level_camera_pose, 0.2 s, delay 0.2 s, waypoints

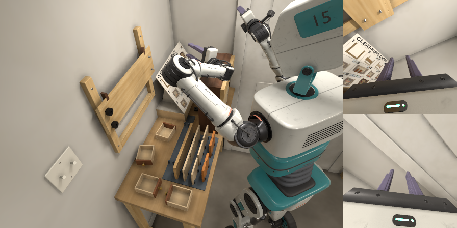R 321 478 1195, -9 0 100, 54 84 5, 45. L 33 566 1012, -54 0 84, 23 -96 15, 44. Base. Camera 1040, -8 70 71, 99 11 0
R580619549491500600554584505045 L508641503446500584523404515044 B500500500

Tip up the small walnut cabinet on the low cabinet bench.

R580621548490500600553585505085 L508641503446500584522404514040 B499500500
